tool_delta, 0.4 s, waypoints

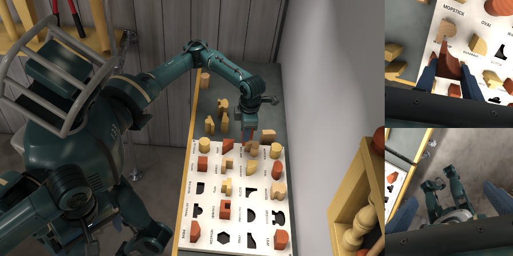R -204 756 361, 0 100 0, -77 0 -63, 110. L 184 970 860, 0 100 0, 2 0 -100, 38. Base. Camera 1124, 0 74 67, 100 -1 0

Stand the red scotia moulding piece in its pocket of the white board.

R500500500 L505622512500500509487 B500500500
